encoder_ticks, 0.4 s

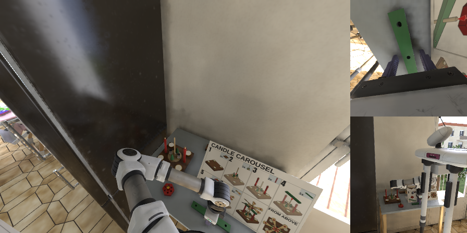R joints -59 80 121 141 120 79 16, 493 -62 775, -1 0 -100, 97 -23 -1, 56. Torso joints 682. Base. Camera 253 29 1490, 77 27 -58, 33 -94 0
1374,2963,3422,3647,3411,2944,2233,56,682,0,0,2048

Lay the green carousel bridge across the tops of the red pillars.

1374,2963,3423,3647,3412,2944,2233,16,682,0,0,2048
